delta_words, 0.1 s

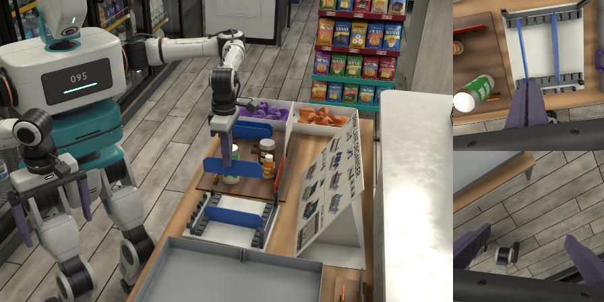R -386 730 845, 0 100 0, -78 0 -62, 128. L -4 787 1196, 4 100 -1, -28 1 -96, 2. Base. Camera 968, 0 53 85, 100 1 0

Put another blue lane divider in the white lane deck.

R right 0 tipaway 0 L left 5 down 18 near 49 tipright 1 close 2 B500500500
